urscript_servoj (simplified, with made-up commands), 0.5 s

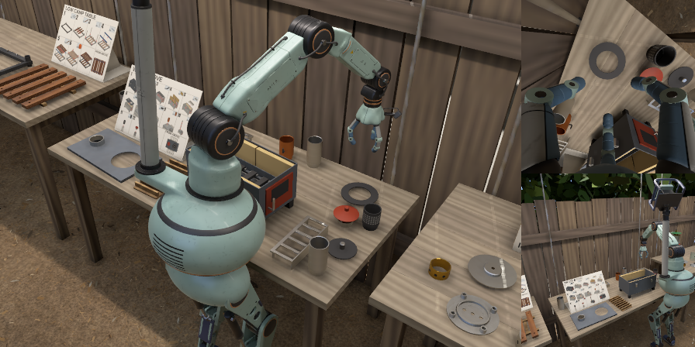R joints 16 49 77 1 49 162, 575 -173 902, 0 -1 -100, -100 -1 0, 75, tips 0 -46 146, 40 23 147, -40 23 147. Torso joints 310. Base. Camera -918 -844 1902, 65 49 -58, 61 -79 0
servoj([0.2844, 0.8492, 1.3434, 0.0250, 0.8588, 2.8342])
rq_move(120)
set_thumb([0.000, -0.046, 0.146])
set_index([0.040, 0.023, 0.147])
set_middle([-0.040, 0.023, 0.147])
set_torso([0.310])
set_base([0.000, 0.000, 0.0000])

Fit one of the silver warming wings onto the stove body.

servoj([0.2830, 0.8486, 1.3446, 0.0238, 0.8579, 2.8363])
rq_move(119)
set_thumb([0.000, -0.046, 0.147])
set_base([-0.004, 0.024, 0.0000])
